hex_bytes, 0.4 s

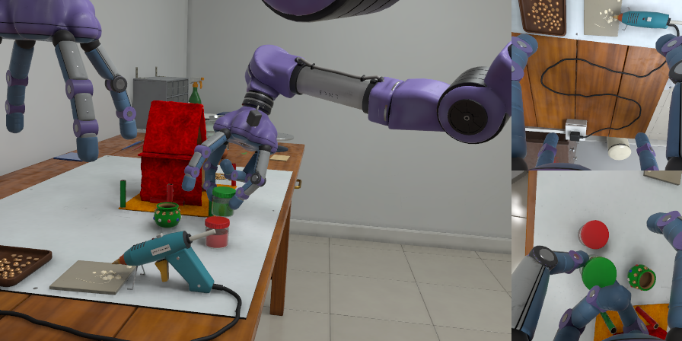R -47 265 959, -29 91 -31, -73 0 68, 36, tips 0 -29 180, 98 0 179, 0 27 178, 26 0 113. L -249 100 615, 0 100 0, 73 0 69, 195, tips 0 110 179, 110 0 179, 0 -110 179, -110 0 179. Camera 344, 1 21 98, 100 -5 0

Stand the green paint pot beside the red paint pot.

7467FF990800800800E37800800800800800800800800800800800800800800800800800800000800800800800800800800800800800800800
